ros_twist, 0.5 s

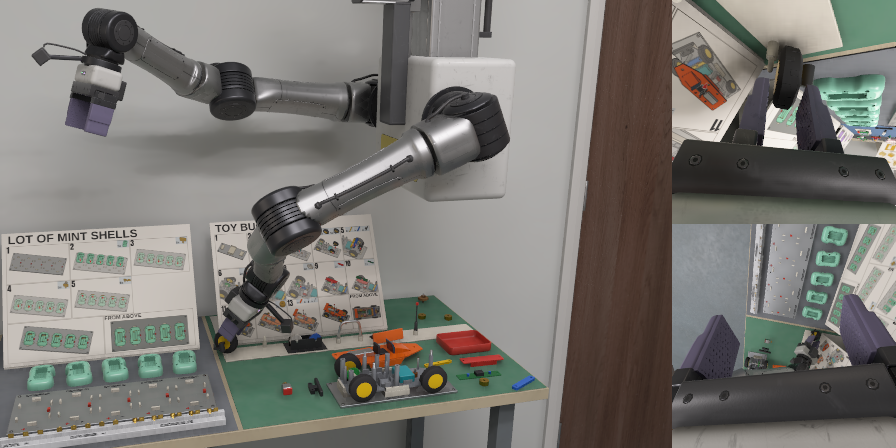R 703 20 1334, 29 11 -95, 34 -94 0, 94. L 425 -137 844, 42 -35 -84, 63 78 -1, 28. Base. Camera 659 1392 1496, -29 -92 -25, -96 29 2

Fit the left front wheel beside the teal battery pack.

right_twist: {linear: {x: 0.000, y: 0.000, z: 0.000}, angular: {x: 0.00, y: 0.00, z: 0.00}}
right_gripper: {position: 0.094}
left_twist: {linear: {x: 0.001, y: -0.001, z: -0.017}, angular: {x: 0.00, y: 0.00, z: 0.00}}
left_gripper: {position: 0.028}
cmd_vel: {linear: {x: 0.000, y: 0.000}, angular: {z: 0.000}}
